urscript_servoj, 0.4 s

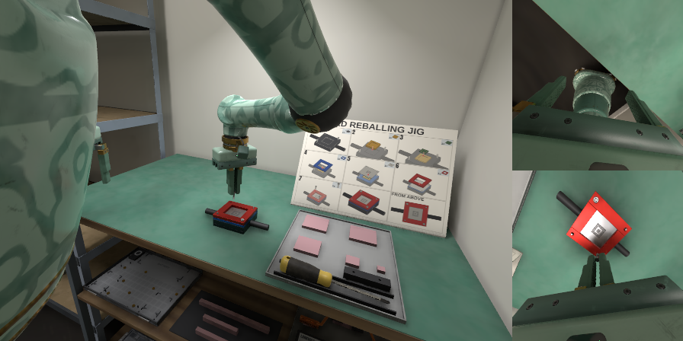R joints 40 44 -53 82 86 -98 -145, 457 -323 899, 0 1 -100, -41 91 0, 8. L joints 47 14 -64 92 88 -123 106, 409 45 952, 0 0 -100, 0 -100 0, 110. Torso joints 465. Base. Camera -174 -303 1190, 93 -12 -35, -11 -99 5
servoj([0.6957, 0.7598, -0.9179, 1.4371, 1.4936, -1.7098, -2.5365]) # right
rq_move(237) # right
servoj([0.8155, 0.2469, -1.1256, 1.5981, 1.5444, -2.1534, 1.8529]) # left
rq_move(0) # left
set_torso([0.465])
set_base([0.000, 0.000, 0.0000])

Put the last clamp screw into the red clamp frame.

servoj([0.7179, 0.7239, -0.9275, 1.3938, 1.4880, -1.7144, -2.6285]) # right
rq_move(255) # right
servoj([0.8153, 0.2470, -1.1251, 1.5977, 1.5446, -2.1528, 1.8520]) # left
